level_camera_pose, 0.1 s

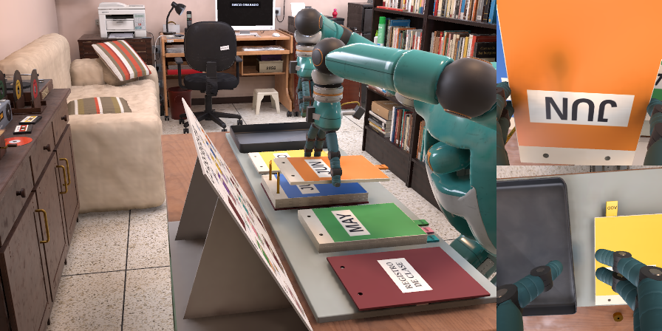R 157 349 1419, 0 100 0, 17 0 -98, 36, tips 0 -27 145, 12 26 147, -12 26 147. L 160 385 1051, -1 100 1, 18 1 -98, 126, tips 0 82 142, 12 -79 144, -12 -79 144. Base. Camera 488, 0 34 94, 100 0 0
R539587605500600500517500402036t500500500i500500500m500500500 L540596513499600501518501402126t500500500i500500500m500500500 B500500500

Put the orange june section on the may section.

R539587605500600500517500402035m500501500 L545598501500600500518500402126t500486506i500510504m500511505
